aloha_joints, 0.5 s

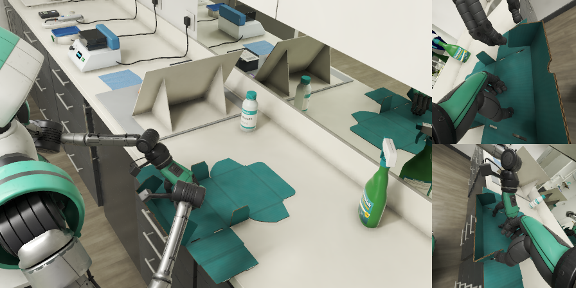R joints 18 37 -25 123 58 -74 -17, 402 -81 101, 6 9 -99, 50 86 11, 44, tips 16 18 124, 21 76 125, 4 77 125, -12 76 122, -28 79 109. L joints 32 31 -46 103 47 -63 -16, 461 41 18, 10 5 -99, -50 87 -1, 43, tips 15 -18 125, 21 -75 126, 4 -76 125, -12 -77 122, -28 -79 109. Torso joints 361. Base. Camera -33 -843 956, 47 67 -58, 84 -54 5
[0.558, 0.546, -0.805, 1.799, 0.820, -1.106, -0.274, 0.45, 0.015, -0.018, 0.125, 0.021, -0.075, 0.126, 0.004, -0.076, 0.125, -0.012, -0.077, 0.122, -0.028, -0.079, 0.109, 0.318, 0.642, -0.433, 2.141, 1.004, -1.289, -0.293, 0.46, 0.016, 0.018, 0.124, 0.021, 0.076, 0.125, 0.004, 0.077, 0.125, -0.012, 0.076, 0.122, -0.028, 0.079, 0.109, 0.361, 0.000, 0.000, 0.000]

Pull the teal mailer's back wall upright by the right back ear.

[0.556, 0.538, -0.817, 1.776, 0.812, -1.106, -0.281, 0.52, 0.014, -0.016, 0.124, 0.023, -0.085, 0.126, 0.004, -0.077, 0.125, -0.012, -0.077, 0.122, -0.028, -0.079, 0.109, 0.720, 0.507, -0.506, 1.637, 1.270, -1.487, -0.805, 0.26, 0.015, 0.027, 0.124, 0.021, 0.066, 0.126, 0.004, 0.067, 0.125, -0.012, 0.067, 0.122, -0.027, 0.068, 0.109, 0.360, 0.000, 0.000, 0.000]
